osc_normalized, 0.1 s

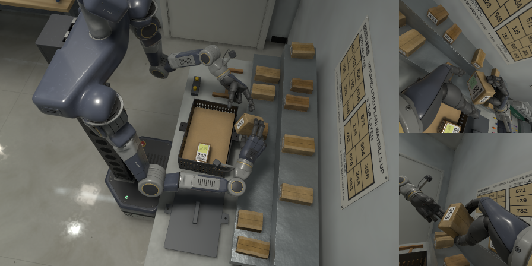R 545 -38 264, -4 94 -34, 43 32 84, 69, tips 15 4 125, 23 88 125, 7 88 125, -10 43 56, -22 42 51. L 494 45 280, 26 -93 -27, -79 -37 49, 96, tips 15 12 123, 23 -104 125, 7 -106 125, -10 -41 66, -22 -39 59. Base. Camera 448 -649 1312, -8 47 -88, 98 18 0

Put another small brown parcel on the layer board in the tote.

[-0.012, 0.028, 0.031, 0.094, 0.060, -0.018, -0.14, 0.000, 0.000, 0.000, 0.000, 0.000, 0.000, 0.000, 0.000, 0.000, 0.000, 0.000, 0.000, 0.000, 0.000, 0.000, 0.036, 0.037, 0.033, -0.081, 0.014, 0.051, -1.00, 0.000, 0.000, 0.000, 0.000, 0.000, 0.000, 0.000, 0.000, 0.000, 0.000, 0.000, 0.000, 0.000, 0.000, 0.000, 0.000, 0.000, 0.000]
